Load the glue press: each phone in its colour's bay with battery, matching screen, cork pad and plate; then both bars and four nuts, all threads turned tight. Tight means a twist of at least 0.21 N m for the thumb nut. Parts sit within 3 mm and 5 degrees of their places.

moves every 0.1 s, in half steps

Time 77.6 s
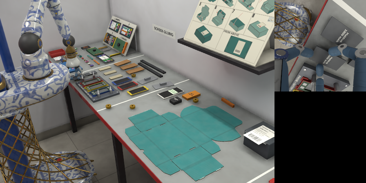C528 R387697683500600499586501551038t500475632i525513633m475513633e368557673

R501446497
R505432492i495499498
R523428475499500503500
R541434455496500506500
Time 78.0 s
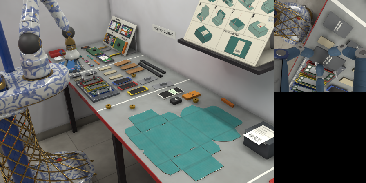C528 R390682679498600499586502551038t500475632i525513633m475513633e361547664

R561462438496500506500e525478470
R569488426496500506500
R575498420494500506500
R576500417494500506500
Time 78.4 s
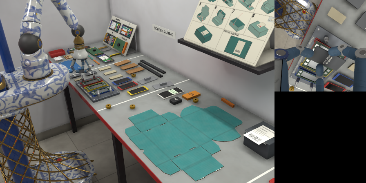C528 R403679665494600497585507551038t500475632i525513633m475513633e371544659

R573504420494500506500
R571512426496500506500
R555534440495500504500
R538556459e571548519
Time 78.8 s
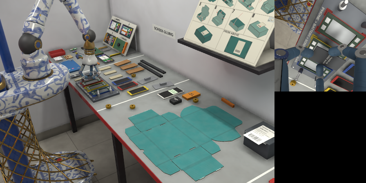C528 R418684648489599493585513551038t500476632i525513633m475513633e387548657

R520558478498500501500e558546519
R507548491t500502499
R499526498
R499508503
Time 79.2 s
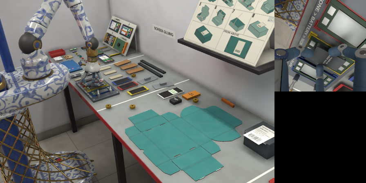C528 R420693647488599493585514551038t500476632i525514633m475513633e397556660

hold
Rm505498498
hold
Ri496499499
R499502498
